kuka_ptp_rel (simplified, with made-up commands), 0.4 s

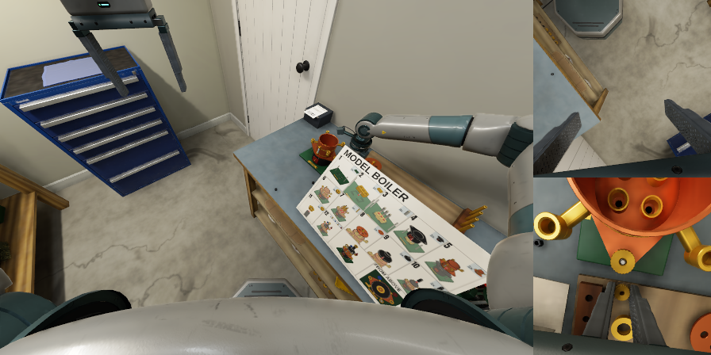R joints 86 48 -112 91 -93 65 6, 624 -349 24, 0 0 -100, 61 -79 0, 22. L joints 127 45 -107 99 -63 96 -119, 567 276 442, 0 0 -100, -16 99 0, 128. Torso joints 746. Base. Camera 130 -1 662, 59 0 -81, 0 -100 0

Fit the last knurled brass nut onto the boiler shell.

R: PTP_REL {A1 5.98, A2 1.94, A3 1.13, A4 3.59, A5 3.16, A6 5.54, A7 0.20}
R: GRIP(17.3)
L: PTP_REL {A1 0.11, A2 0.00, A3 0.04, A4 -0.07, A5 0.08, A6 0.12, A7 -0.03}
SET_torso({t1 -1.3})
